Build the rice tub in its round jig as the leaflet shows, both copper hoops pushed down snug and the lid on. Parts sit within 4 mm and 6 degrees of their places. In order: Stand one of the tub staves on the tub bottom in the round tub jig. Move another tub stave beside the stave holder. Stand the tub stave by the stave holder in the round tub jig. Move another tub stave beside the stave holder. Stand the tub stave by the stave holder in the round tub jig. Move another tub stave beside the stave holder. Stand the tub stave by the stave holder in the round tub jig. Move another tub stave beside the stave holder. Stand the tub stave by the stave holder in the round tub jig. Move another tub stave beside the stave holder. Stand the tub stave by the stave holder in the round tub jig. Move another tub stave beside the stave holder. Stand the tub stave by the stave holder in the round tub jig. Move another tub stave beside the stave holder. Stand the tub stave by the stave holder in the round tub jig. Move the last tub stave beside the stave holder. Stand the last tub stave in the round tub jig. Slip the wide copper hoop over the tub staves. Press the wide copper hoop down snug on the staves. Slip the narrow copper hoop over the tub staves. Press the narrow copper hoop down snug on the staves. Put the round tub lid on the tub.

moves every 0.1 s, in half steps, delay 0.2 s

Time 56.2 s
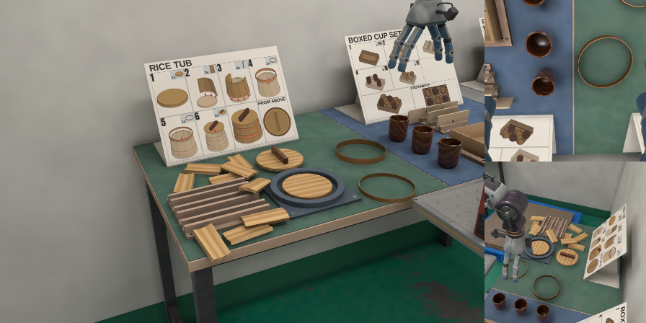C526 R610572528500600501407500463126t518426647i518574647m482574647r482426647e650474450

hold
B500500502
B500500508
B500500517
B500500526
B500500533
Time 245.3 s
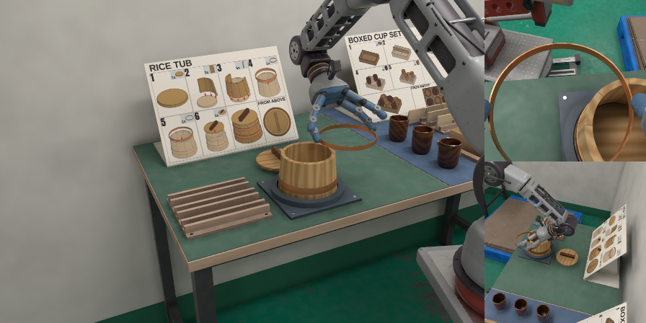C526 R552598488521557421403500474126t519408637i518592637m482568646r482423643e569515462

R442528502498530501500
R471520502498516501500
R491508500
hold
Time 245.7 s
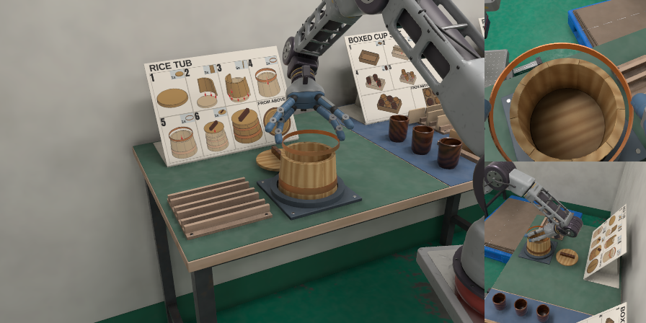C526 R533602488496556417400500505126t519408637i518592637m482568646r482423643e566520465

R500500500
hold
R502506499
R505514497501502502500
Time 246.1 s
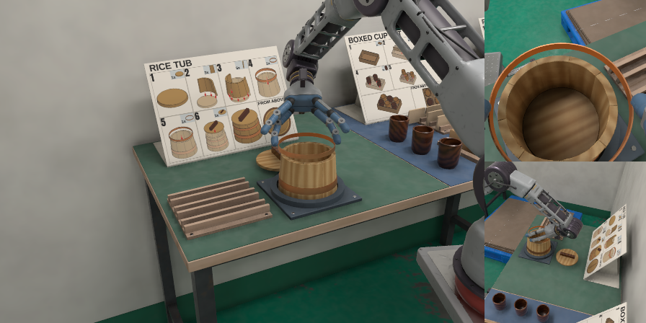C526 R532603488494556417400499507126t519408637i518592637m482568646r482423643e566520465

R505524497
R505530497
R502534499
R502532499502500499500
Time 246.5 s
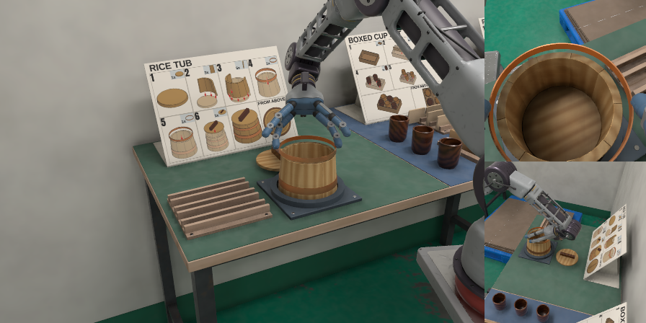C526 R532606488492556418400498508126t519408637i518592637m482568646r482423643e567521465

R500526500
R500518500
R500514500
R500510500
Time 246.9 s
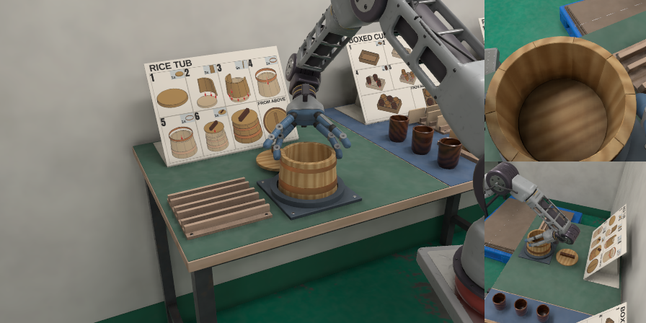C526 R533612488493556418400499508126t519408637i518592637m482568646r482423643e566523467

hold
R500506500
hold
hold
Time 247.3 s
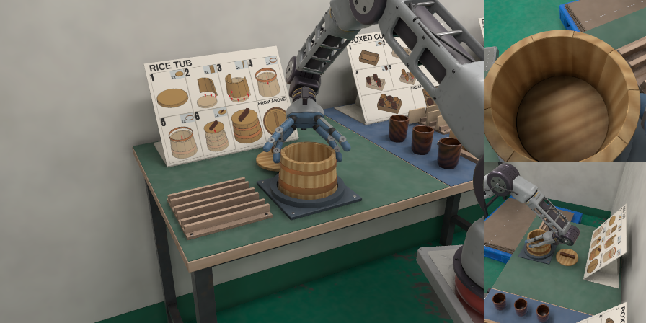C526 R533614488493557418400499508126t519408637i518592637m482568646r482423643e566524468

Rm500505500r500499500
Rr500498499
Rr500497499
Rm500506499r500498499
Rm500505499r500500499
Rr500501501
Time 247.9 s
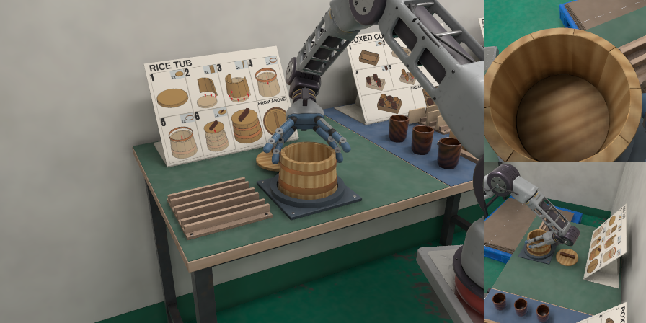C526 R533615488493557418400499508126t519408637i518592637m482574645r482420642e566525468

Rr500501502
Rr500501502
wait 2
R500492500r500502502
R500486500r500503502
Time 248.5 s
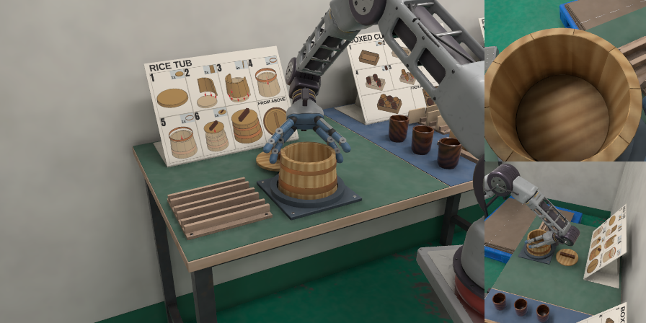C526 R533615488493557418400499508126t519408636i518592637m482578645r482421644e566525468

R500482500r500503503
R500484500r500502501
R500490500r500501500
Rr500499498
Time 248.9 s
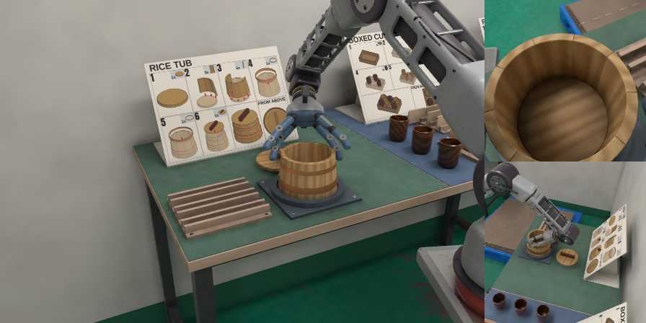C526 R533612488493557418400499508126t519408636i518592637m482578645r482422645e566523467

Rr500496497
Rr500498499
Rm500493502r500507502
Rm500491503r500513504
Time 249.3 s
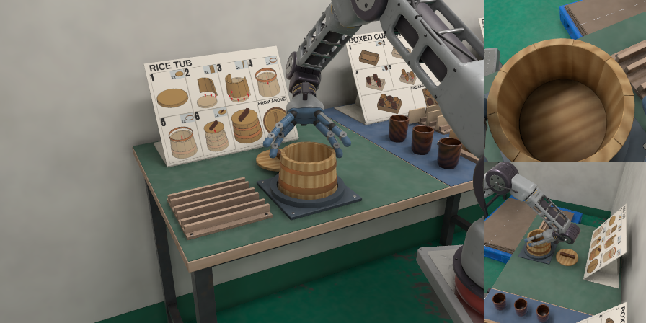C526 R533611488493557418400499508126t519408636i518592637m482578645r482422644e566523467

Rm500487504r500515505
Rm500488503r500520505
Rm500489502r500521505
Rm500486503
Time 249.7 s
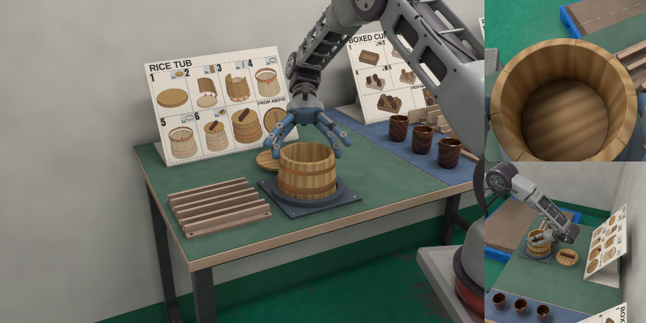C526 R533611488493557418400499508126t519408636i518592637m482570647r482428646e566523467

Rm500482504
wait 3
R499504498
R499508498
R499512498
R499514498r500520505
R499514498
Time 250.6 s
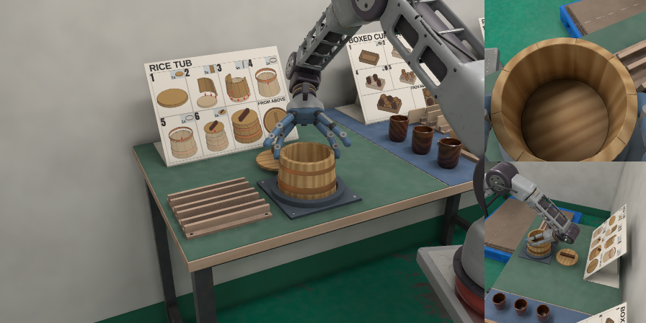C526 R533611488493557418400499508126t519408637i518592637m482568647r482429646e566523467

R499514498r500521505
R499516498
hold
R499514498r500521505
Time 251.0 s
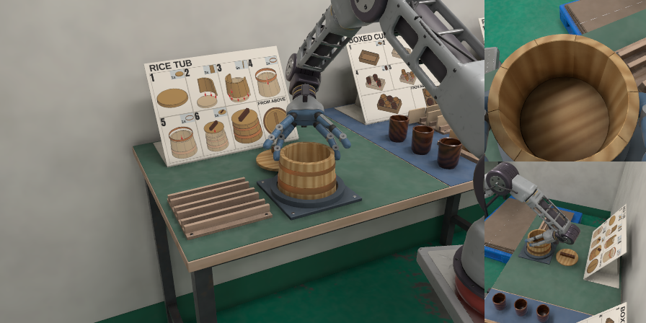C526 R533612488493557418400499508126t519408637i518592637m482568647r482428646e566523467

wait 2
Rm500507499r500493498
Rm500511497r500487495
Rm500515494r500482491
Rm500515493r500482490
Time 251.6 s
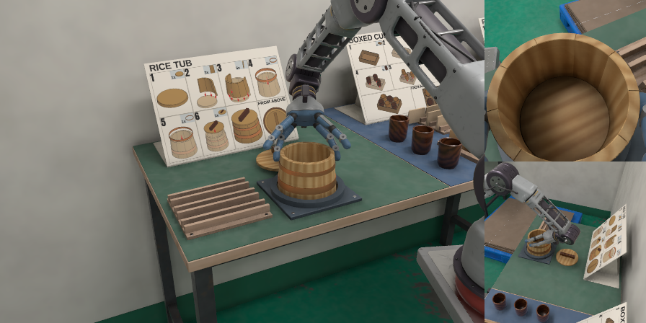C526 R533613488493557418400499508126t519408637i518592637m482570647r482427646e566524467

Rm500510495r500494497
Rm500504498r500502501
Rm500499500r500506504
hold
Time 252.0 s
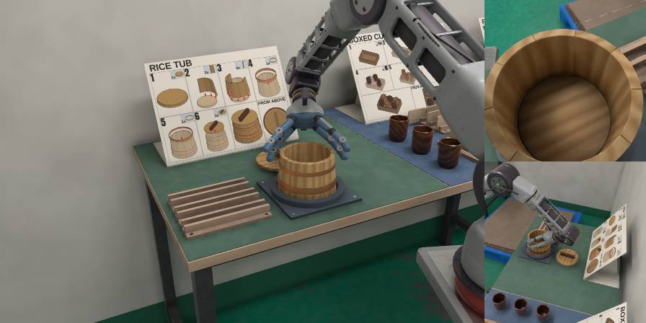C526 R533614488493557418400499508126t519408636i518592637m482587641r482408637e566524468

Rr500502502
hold
hold
R498490501
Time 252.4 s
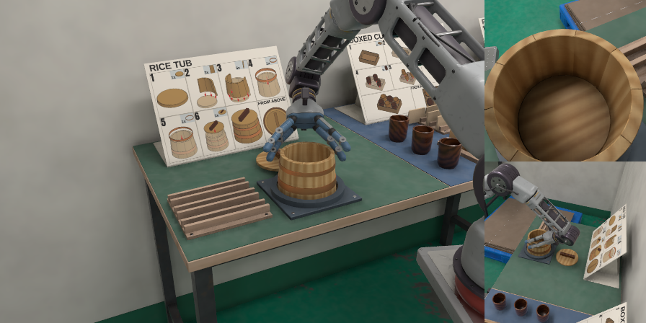C526 R533614488493557418400499508126t519408636i518592637m482585641r482413641e566524468

R497476506
R493462524510496501500
R487456548524490503500
R479460575544484506500
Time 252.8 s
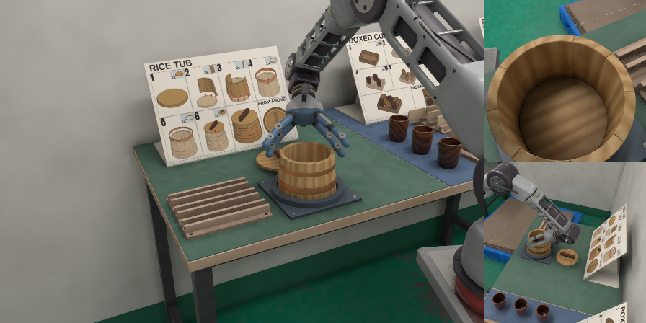C526 R532611489493557418400499508126t519408636i518592637m482585641r482414641e566524467

R470474596558478507500
R467496604567474507500
R467524604572474507500
R472550592573474508500
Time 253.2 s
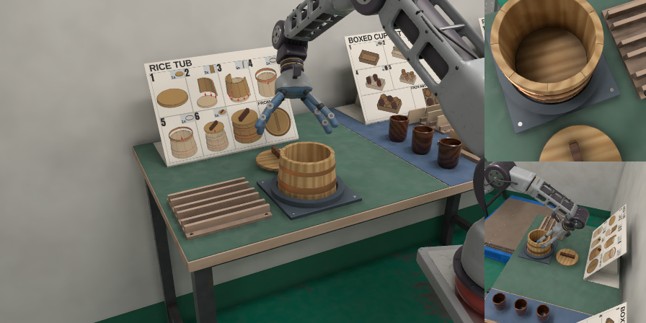C526 R527604507499582442400494493126t519408636i518592637m482585641r482414641e564519463

R477566579567476507500
R483564557553480506500
R488552536536486503500
R495528516520494503500
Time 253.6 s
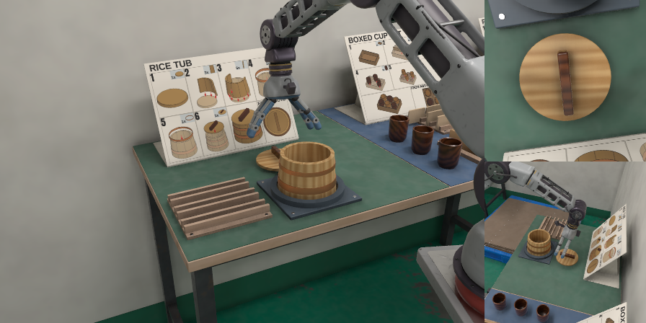C526 R522616527501599488404498472126t519408636i518592637m482585641r482414641e561515459

hold
R500500500
R500502500
hold
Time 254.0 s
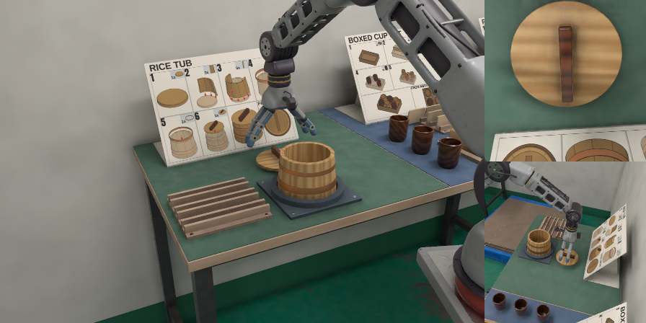C526 R521621531500600500405500468126t519408636i518592637m482585641r482414641e560514457

hold
R500504500t500522510i500478510m500485506r500516505
R500510500t500525510i500475510m500482506r500519505
R499516498500498500500t500525508i500474508m500480505r500520504
R499520498t500514502i500483502m500485501r500514501
R500526500500498500500i500487500m500487500r500512500
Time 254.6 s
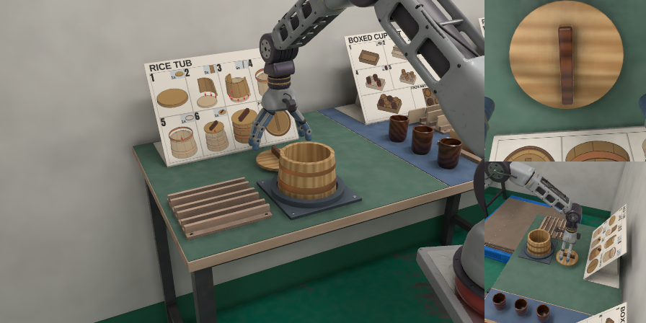C526 R521622531500600500405500468126t519428646i518573646m482572646r482429646e560515458

R500530500500498500500t500505500i500489500m500489500r500511500
R500530500i500489500m500489500r500511500
R500526500t500504500i500489500m500489500r500511500
R500520500t500505500i500488500m500488500r500512500
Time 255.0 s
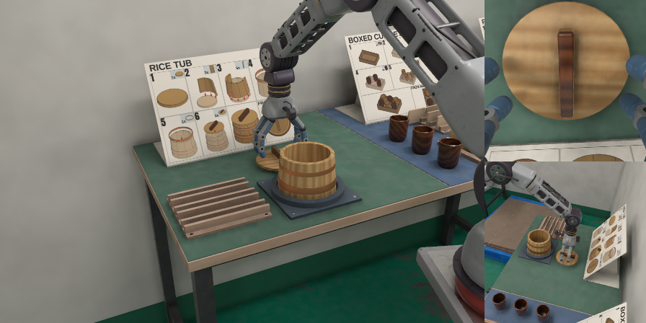C526 R521628531500600500406500466101t519439647i518556647m482556646r482444646e559517459

R500514500t500508500i500488500m500488500r500512500
Rt500510500i500488500m500488500r500512500
Rt500511500i500488500m500488500r500512500
Rt500511500i500488500m500488500r500512500
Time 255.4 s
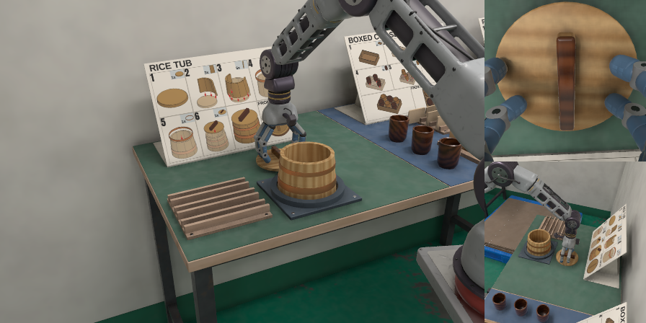C526 R520632531500600500406500466080t519446647i518542647m482542646r482458646e558519460

Rt500510500i500495500m500495500r500505500
Rt500509500i500495500m500495500r500505500
Rt500511500i500487500m500488500r500512500
Rt500521501i500483497m500483497r500516497
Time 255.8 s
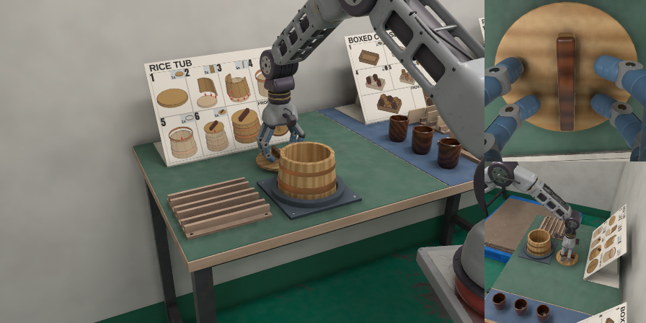C526 R521632531500600500406500466056t519460647i518531647m482531647r482469646e558519460

Rt500528495i500481494m500481494r500519494
Rt500528493i500482493m500482493r500518493
Rt500527490i500483492m500483492r500517492
Rt500524489i500483491m500483491r500517491
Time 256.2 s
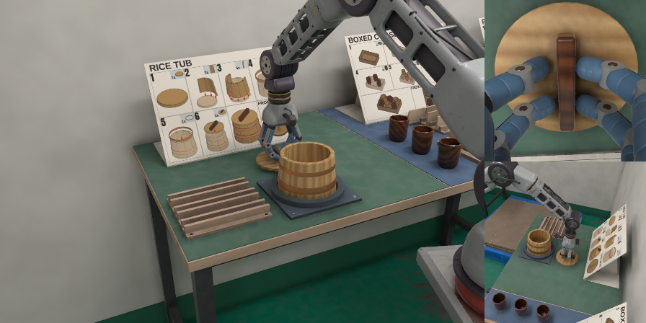C526 R521632531500600500406500466013t519485645i518514643m482514643r482486643e558519460

Rt500523489r500517491
Rt500521490i500481491r500516492
Ri500479490
hold
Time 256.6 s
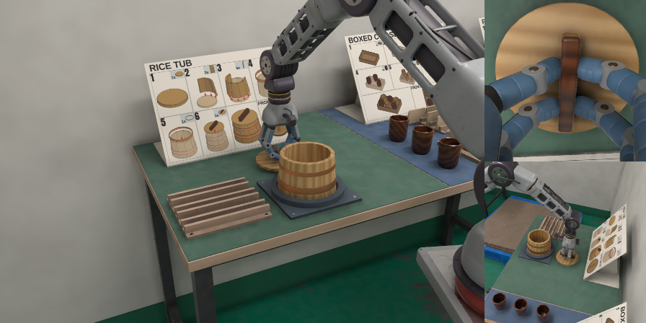C526 R521632531500600500406500466008t519492644i518516643m482513642r482488641e558519460

hold
R500494500
R500486500
R500476500
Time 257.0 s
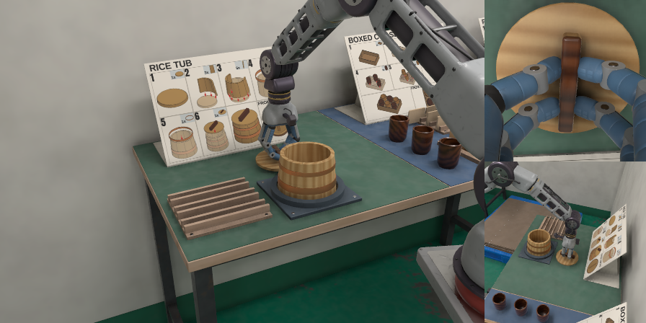C526 R521632531500600500406500466008t519492645i518516643m482513642r482489641e558519460

R498472501
R498474501
R500480500
R500488500
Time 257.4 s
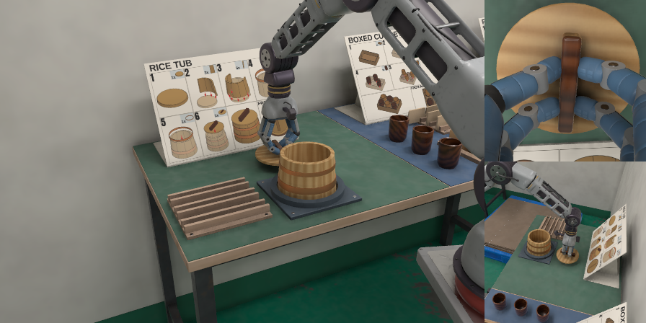C526 R520627531500600500406500466008t519492645i518516643m482513642r482489641e559517459

hold
hold
hold
R502474492499498498500
R505446484499496498500
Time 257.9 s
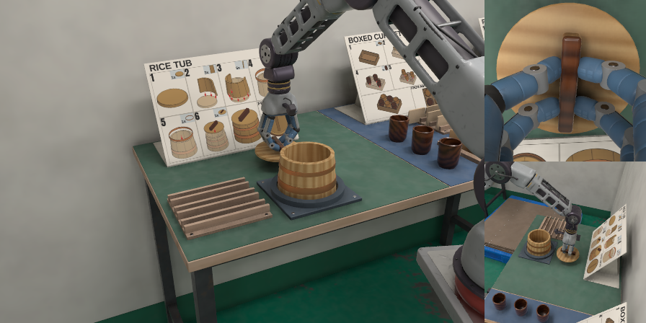C526 R520625531500600500406500466008t519492645i518516643m482513642r482489641e559516458

R509416470500496500500
R513400457499494498500
R520394439499494498500
R524406426496494497500
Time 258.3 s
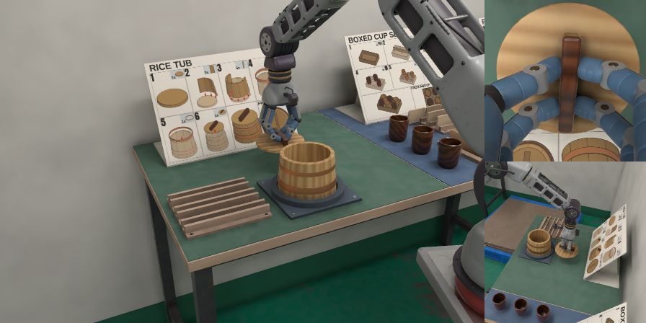C526 R521615527500600500407500464008t519492645i518516643m482513642r482489641e562509453

R529428410496494497500
R531458397496492497500
R533496393496492497500
R531528401
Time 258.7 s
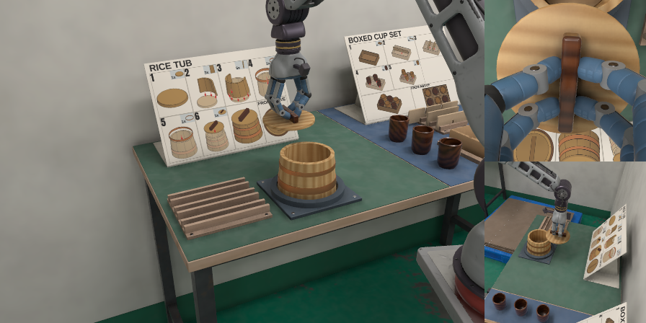C526 R526595511502600499408501460008t519492645i518516643m482513642r482489641e568494437

R524542426497496499500
R515540451
R507526476499498498500
hold
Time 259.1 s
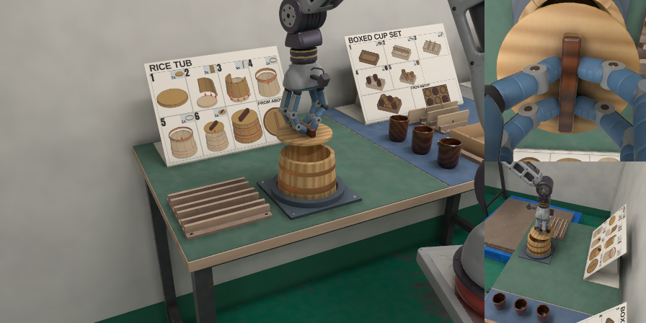C526 R533598491503600498410501456008t519492645i518516643m482513642r482489641e574486425

hold
hold
R500504500
R500508500499502503500
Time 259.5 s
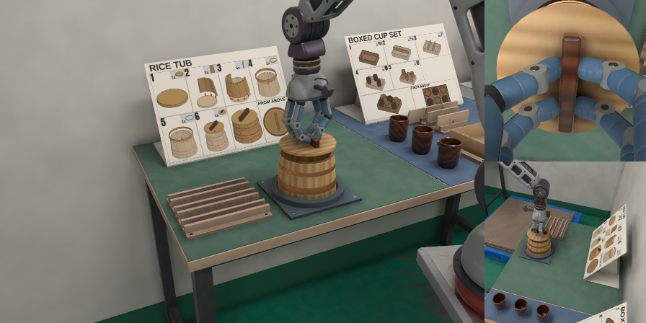C526 R534602488503600497411502455008t519492645i518516643m482513642r482489641e573485424

R501512502
R503514501
R500516500
R499514498
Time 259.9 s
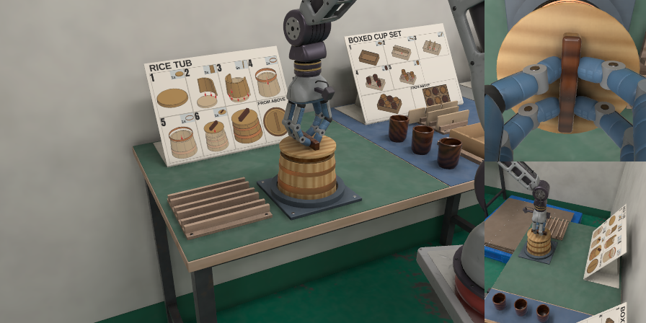C526 R534604488502600497410501456008t519492645i518516643m482513642r482489641e573486425

R499514498
R500512500
R501508502
R500510500
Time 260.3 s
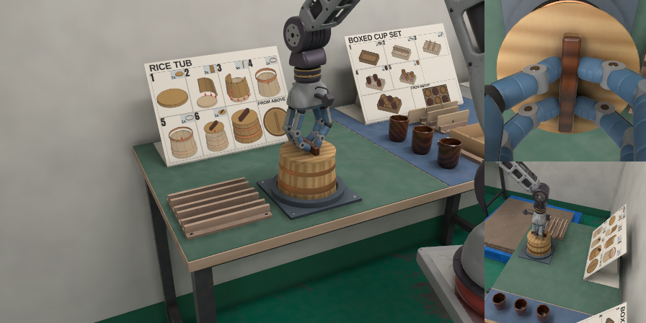C526 R534607488502600497410501456008t519492645i518516643m482513642r482489641e572487426

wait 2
Rt500486501i500511500m500509499r500491499
Rt500485499i500509499m500508498r500492498
Rt500487497i500508498m500508498r500492498
Rt500482499i500511499m500510499r500490499
Rt500479500i500511501m500513501r500488501
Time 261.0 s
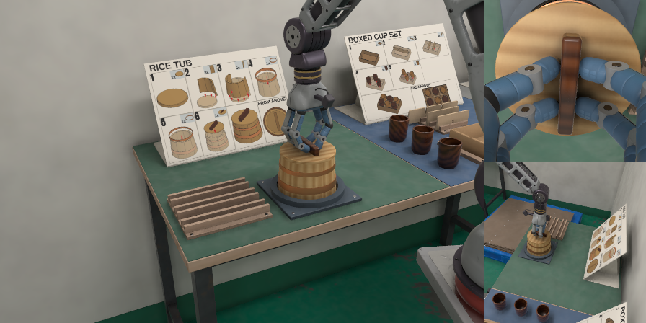C526 R534608488502600497410501456018t519486644i518521642m482517640r482485640e572487427

Rt500486502i500509502m500513502r500485502
Rt500498502i500504502m500509502r500489502
Rt500508504i500502502m500504502r500494502
Rt499514504i500501502
